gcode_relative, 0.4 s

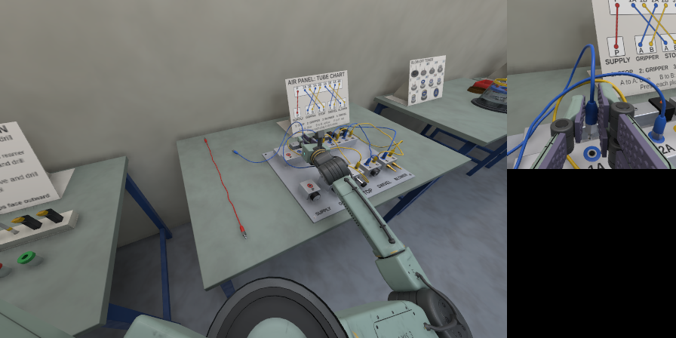R 883 3 939, 89 42 -18, 43 -90 -1, 12. Base. Camera 235 24 1354, 69 21 -69, 30 -95 0

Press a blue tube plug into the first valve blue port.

G91 G1 X0.9 Y0.9 Z-11.0 A0.0 B0.0 C0.0 S0.0
